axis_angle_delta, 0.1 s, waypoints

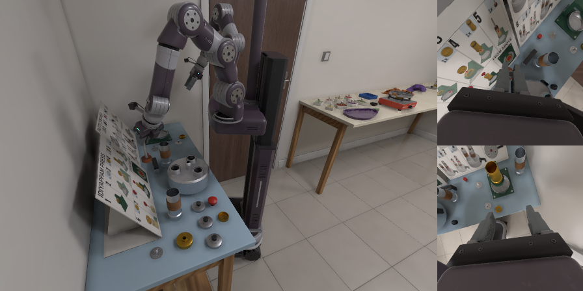R 301 -332 319, 53 16 -83, 29 -96 0, 67. L 409 281 258, 46 -32 -83, -57 -82 -1, 11. Base. Camera 104 1021 690, -1 -86 -52, -100 0 2

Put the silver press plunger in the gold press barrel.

right position: 0.0 0.0 0.0; rotation: -0.03 0.92 0.40 0.2
left position: 1.3 -5.5 -0.1; rotation: -0.10 0.01 -1.00 5.5; gripper: 0.0
base: 0.0 0.0 0.0
